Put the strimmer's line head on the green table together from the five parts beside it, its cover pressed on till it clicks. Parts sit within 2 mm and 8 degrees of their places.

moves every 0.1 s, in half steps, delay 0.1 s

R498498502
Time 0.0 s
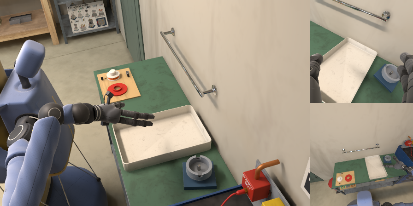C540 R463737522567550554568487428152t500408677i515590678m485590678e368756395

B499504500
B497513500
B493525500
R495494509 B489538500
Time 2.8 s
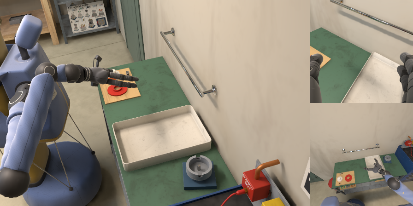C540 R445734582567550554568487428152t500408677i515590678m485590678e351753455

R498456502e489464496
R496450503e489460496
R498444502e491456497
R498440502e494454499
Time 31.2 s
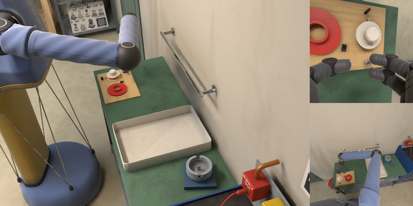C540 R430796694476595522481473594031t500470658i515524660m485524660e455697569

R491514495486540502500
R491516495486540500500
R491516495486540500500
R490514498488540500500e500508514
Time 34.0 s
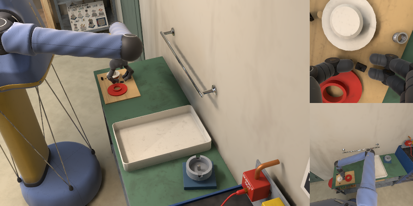C540 R425818689499600505588498547027t500474658i515524660m485524660e456699586

hold
R498498502i500499500m500499500
Rt500504500i500495500m500495500
Ri500495500
Rt500504500i500495500m500495500
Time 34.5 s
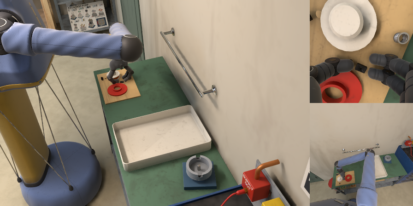C540 R425818689499600505588498547023t500476659i515521660m485522660e456699586

Rt500503500i500495500m500495500
Rt500503500i500495500m500495500
Rt500503500i500495500m500495500
Rt500499500i500495500m500499500
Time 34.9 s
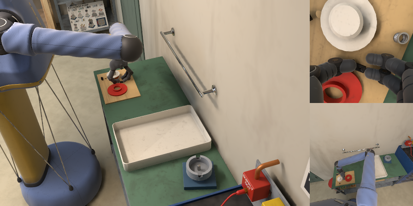C540 R425818689499600505588498547014t500479659i515515660m485517660e456699586

Ri500495500
Ri500495500m500500499
Rt500501500i500498500m500499500
Rt500504499i500499499m500497499
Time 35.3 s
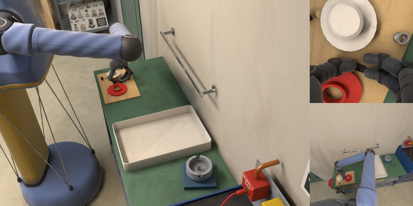C540 R425818689499600505588498547012t500479659i515510660m485516660e456699586

Rt500506500i500497500m500496500
Rt500502499i500499499m500499499
Rt500504498i500498499m500497498
Rm500496497
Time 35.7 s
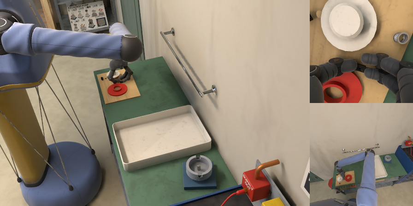C540 R425818689499600505588498547009t500480660i515508660m485517661e456699586

Rt500504498i500498500m500495498
hold
Ri500499500
hold
R498482500
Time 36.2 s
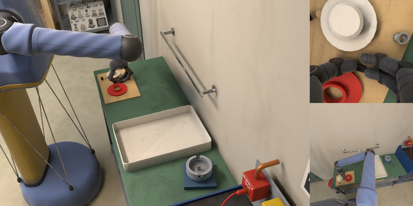C540 R425818689499600505588498547008t500481659i515506659m485517661e456699586

R498456500e504466499
R504428489500500498500
R512412474499498496500
R527420443501494492500
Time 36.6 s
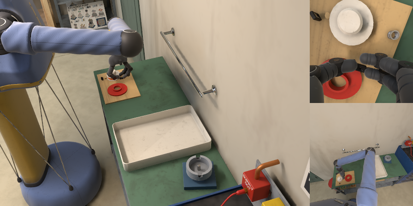C540 R427805686501600505588497547008t500481659i515506659m485517661e457689583

R541442415500492488500e495444404
R552462395500490486500e487450389
R554470390498490486500
R556472390498490484500
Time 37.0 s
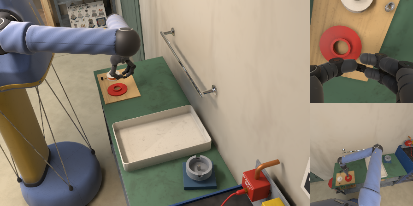C540 R437795666510599506584488553008t500481659i515506659m485517661e455678561

R554474390498492484500
R554472390499492484500e460472377
R554472390498490484500e452470372
R554474390498490486500e446482377
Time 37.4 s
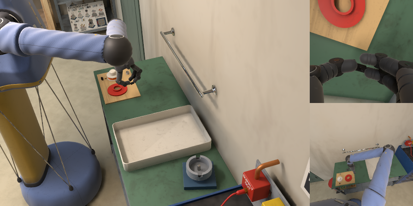C540 R449791642521598507578479559008t500481659i515506659m485517661e447672536

R556474390498490488500e438486376
R556478390496492490500e430488375
R556480390496492490500e424494380
R556480390497490492500e422494389
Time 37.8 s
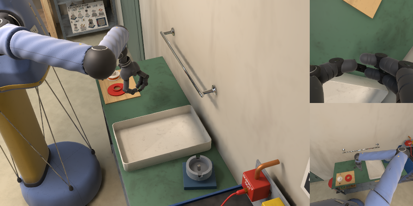C540 R461786619527596507573475564008t500481659i515506659m485517661e433670511

R558482390495490495500e421496397
R557486388495490497500e420502405
R558486390496492499500e422498415
R557488388496490501500e428500428
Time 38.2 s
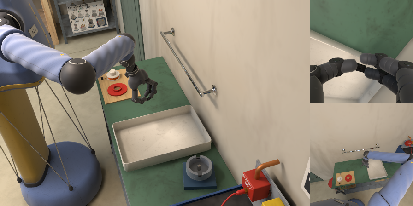C540 R473784595528596506567475570008t500481659i515506659m485517661e418668492

R558488390496490503500e433500438
R559490387497490505500e444496450
R559496387495490507500
R560496389495490509500
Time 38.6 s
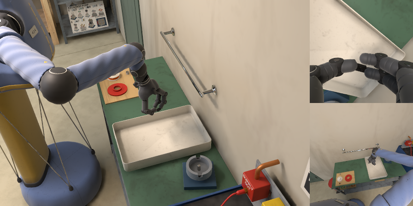C540 R486782571524597506563480575008t500481659i515506659m485517661e406667481

R560498389496490511500
R559500387496490513500e493496495
R559502387496490515500e509492509
R560500389496490515500m500494497e519494515
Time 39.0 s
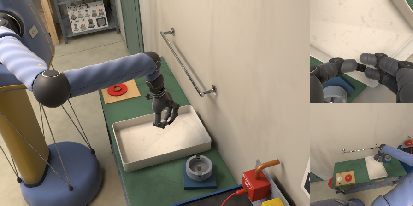C540 R498783548514599506558487580008t500481659i515506659m485517661e404666479

R560502389496490515500e525498520
R560500389496490513500e535498529
R558502392496490513500e549498543
R550514405496492513500
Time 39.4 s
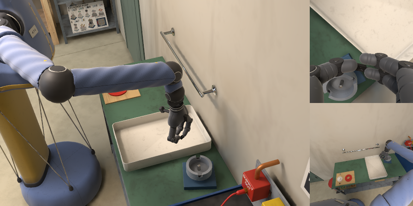C540 R509784527504600506554493584008t500481659i515506659m485517661e408666483

R539532427495494509500
R523546454495496505500
R509552480
R501538496
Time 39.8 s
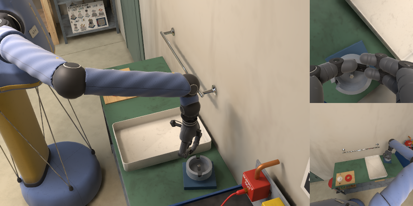C540 R517793513497600504550498586008t500481659i515506659m485517661e417670491

R496518503
hold
hold
R498496502500500500500
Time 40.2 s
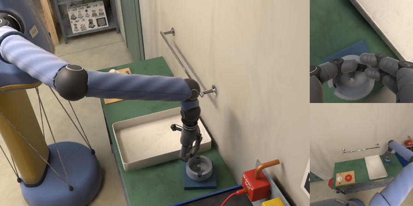C540 R517796513497600503550499586008t500481659i515506659m485517661e417671491

R498498502
hold
R496496501502502498500
R494492499503504495500
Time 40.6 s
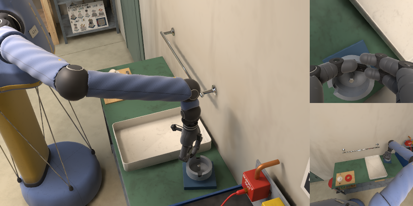C540 R517796513497600504551498586008t500481659i515506659m485517661e417671491

R491492495503504495500
R493494497503504495500
R496500499503504495500
R496506499
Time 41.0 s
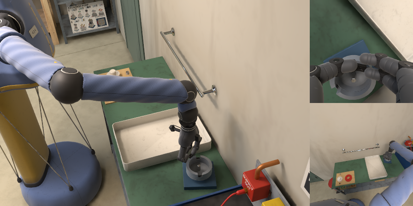C540 R516795512500600506553495585008t500481659i515506659m485517661e414671488

R496508499502502498500
R496508503
R496508503
R496504503
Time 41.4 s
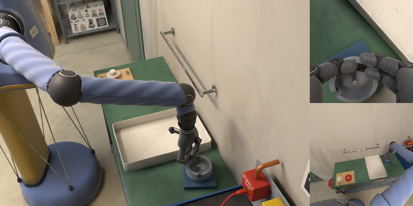C540 R516798512501600507554493584008t500481659i515506659m485517661e412673486

R498500500
hold
R498496502
hold
hold
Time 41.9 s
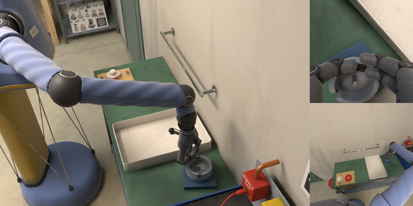C540 R516799511502600507554493584008t500481659i515506659m485517661e412674486

hold
hold
R498494502
hold
hold
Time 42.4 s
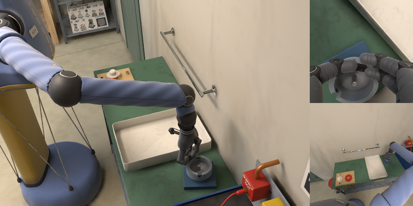C540 R516798511502600507554493584008t500481659i515506659m485517661e412673486

hold
Rt500502499m500495497
Rt500501500m500499499
Rt500499500i500501500m500501500
Rt500498500i500503500m500503500
Rt500496500i500504500m500504500
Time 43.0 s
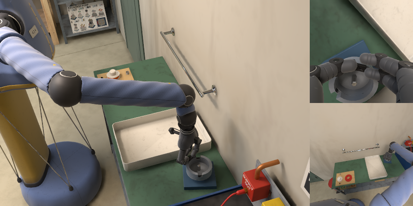C540 R516798511502600507554493584009t500480659i515506659m485517661e412673486

Rt500493500i500515501m500508500
Rt500496500i500514501m500504500
Rt500499499
Ri500505500m500500499
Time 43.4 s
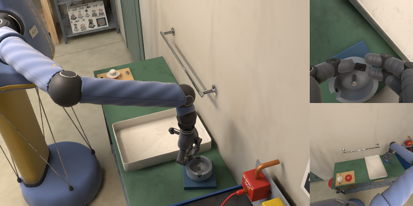C540 R516798511502600507554493584023t500475659i515518660m485523661e412673486

hold
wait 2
R498494502
R498476502
R498456502e503480504
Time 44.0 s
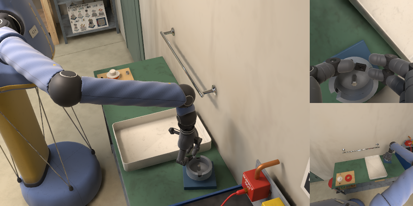C540 R516798511502600507554493584025t500476658i515523660m485523660e412673486

R498438502
R498432502
R498438502
R496452503
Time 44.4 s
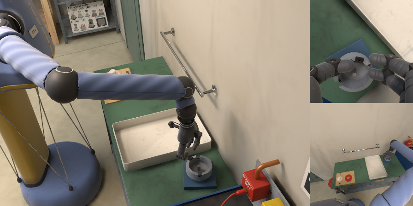C540 R516786512502600507554493584025t500476658i515523660m485523660e410667485

R496474503
R498488500
hold
R498496502
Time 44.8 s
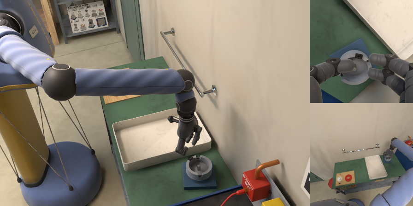C540 R516782511502600507554493584025t500476658i515523660m485523660e410665485

Rm500500501
Rt500492507i500508507m500508507
Rt500474518i500529518m500528518
Rt500449520i500552519m500551519
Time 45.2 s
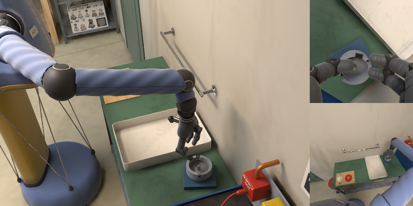C540 R516782511502600507554493584034t500471663i515527665m485528665e410665485

Rt500445510i500557509m500556509
Rt500464501
Rt500480496i500518497m500519497
hold
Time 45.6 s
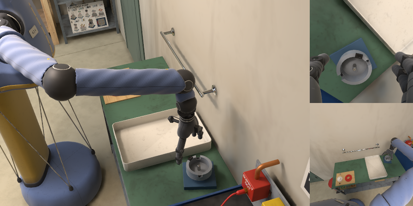C540 R516782511502600507554493584150t500414678i515587679m485587679e410665485

hold
R498498500503490493500t500504500i500496500m500496500
R497500496508480487500t500513500i500488500m500488500
R493502493513476482500i500488500m500489500
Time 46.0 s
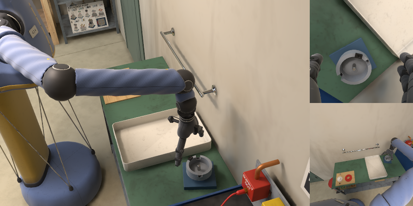C540 R516782512503600508552492585152t500409677i515589678m485590678e409666484

R493502493515472479500t500510499i500489499m500490499
R495504493515472477500t500506500i500489500m500490500
R495506495513472478500t500506500i500489500m500489500e457516468
R495506495512472476500t500506500i500488500m500489500
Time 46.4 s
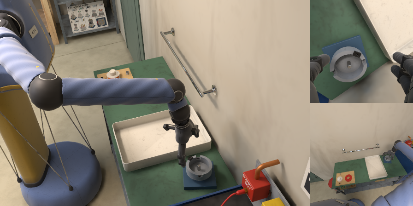C540 R516784510515597520530476592125t500425677i515571678m485573678e397669474

R497504496512472474500t500506500i500489500m500489500
R495504493512474472500t500507500i500488500m500489500
R495504493510474472500t500508500i500488500m500489500
R495504493510474472500t500509500i500488500m500489500
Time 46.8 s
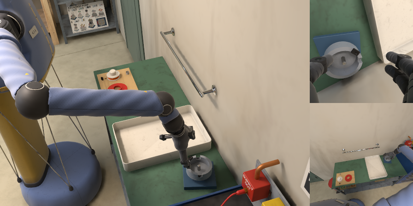C540 R516785509524592530509467594106t500431677i515559678m485561678e389672469

R495506495509474470500t500509500i500488500m500488500
R495506493508476470500t500509500i500488500m500488500
R495504493508476470500t500509500i500488500m500488500
R495504495507476469500t500509500i500488500m500488500
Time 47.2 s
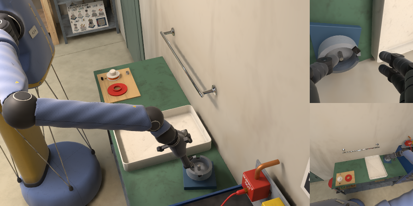C540 R515787507536583542481462591077t500444677i515542678m485545678e378677463

R495506495505478469500t500511500i500488500m500488500
R495506495504482471500t500512500i500488500m500488500
R497502496504484475500t500512500i500488500m500487500e483514495
R496500499503492483500t500512500i500494500m500488500
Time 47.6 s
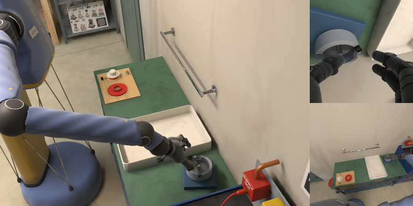C540 R515788507544575550462465586053t500455677i515530678m485533678e372680460

Rt500512500i500495500m500494500
Rt500513500m500496500
R498496502500500500500t500505500i500499500
Rt500503499i500496499m500496499
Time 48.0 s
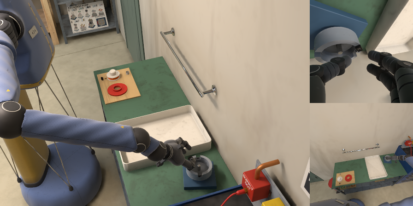C540 R515789506547571553456466583029t500470677i515522678m485523678e370681459

R500498502t500505500i500499500m500499500
R503510506t500503499i500498499m500498499
R506522509t500505499i500497499m500497499
R506528509t500501500i500501500m500500499
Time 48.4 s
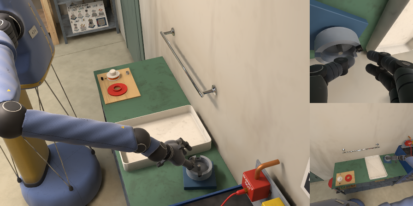C540 R516790506547571553456466583022t500476677i515520678m485520678e371681460

R505524507500502500500t500501501m500502501
R503520508m500502501
R503518508
R501508506
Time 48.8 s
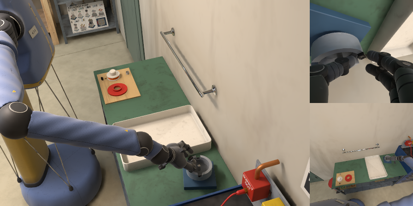C540 R517796508547571553457466584021t500477677i515520678m485520678e374684461

R501500504
R498496502
Rt500505500i500496500m500496500
Rt500506500m500495500
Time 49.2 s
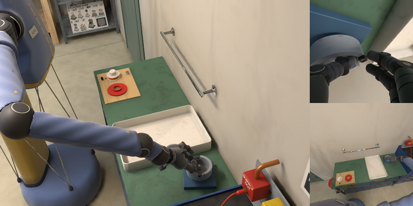C540 R518797508547571553457466584019t500478677i515520678m485520678e375684462

Rt500506500i500496500m500495500
Rt500506500i500495500m500495500
Rt500506500m500495500
Rt500503500i500499500m500495500
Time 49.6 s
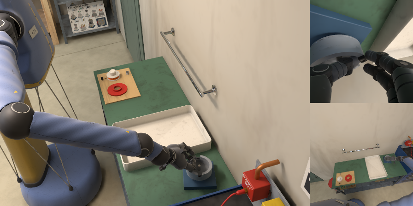C540 R518797508547571553457466584007t500485677i515516678m485514678e375684462

Rt500500499i500501500m500494500
Rm500494500
Rt500505498i500496499m500499499
Rt500508498i500494498m500499498
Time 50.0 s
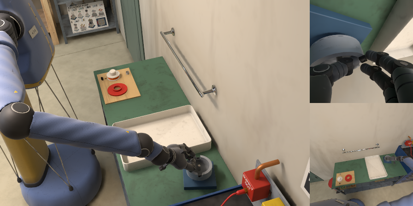C540 R518797508547571553457466584004t500486677i515517679m485508678e375684462

Ri500494498
Rt500505499i500494498
Ri500493498
hold
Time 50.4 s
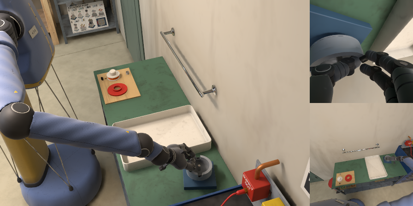C540 R518797508547571553457466584001t500488677i515517679m485508677e375684462

hold
R498472502498498498500
R498450502494498499500
R499450504483494497500
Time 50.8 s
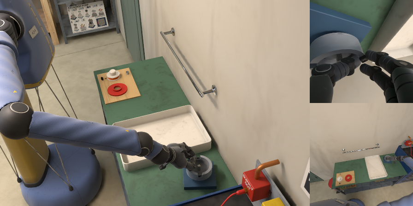C540 R518793508547571552456468584001t500488677i515517679m485508676e374683461

R499470508470490492500e511470504
R502484510462486492500e521472507
R502488512460484492500e524472508
R500492510459482494500e526478510
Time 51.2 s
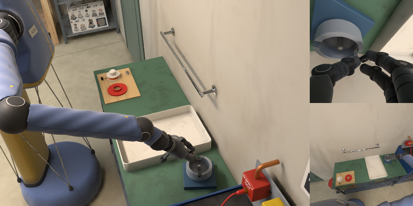C540 R518789509547579538447491584001t500488677i515517679m485508677e375677462

R500490512455482495500
R500492512455482497500
R500494512455480497500
R502494512453480499500
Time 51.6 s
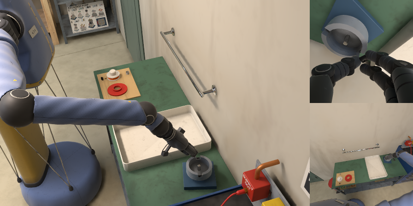C540 R518788511546587519436518575001t500488677i515517679m485508677e381672464

R500496510454480501500e553472530
R502496512454480501500e556468534
R500498510454480503500e556474536
R500496514454478505500e554496534
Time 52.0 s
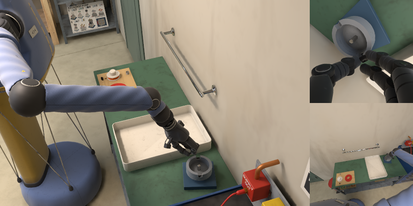C540 R519788512545589497426539555001t500488677i515517679m485508677e390665470

R502498512455478507500e559504537
R500500512455480509500
R500500512455480509500
R502500512455480511500e567506550
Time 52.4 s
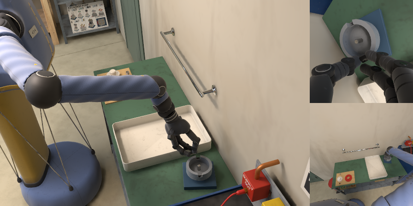C540 R519788513542587476417548528001t500488677i515517679m485508677e401664478

R500502512455482513500e565514553
R500506512458482515500
R500504510460484514500
R500504510466488513500
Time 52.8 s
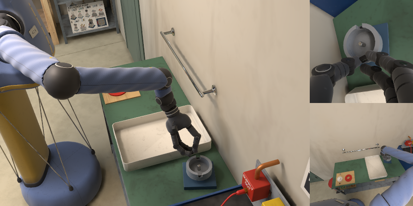C540 R520789514539581457410544502001t500488677i515517679m485508677e414664488

R500504510469490511500
R499506508473490510500
R499506506476490512500
R499512504478492512500
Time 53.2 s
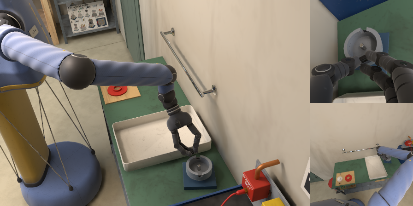C540 R520790515537576446408537489001t500488677i515517679m485508677e422664496

R499516506481494509500
R497512507488498504500
hold
R498498500
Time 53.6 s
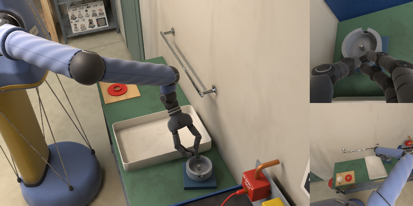C540 R520793515535571439407531482001t500488677i515517679m485508677e428666504

hold
hold
R499498504
R498500502502502502500
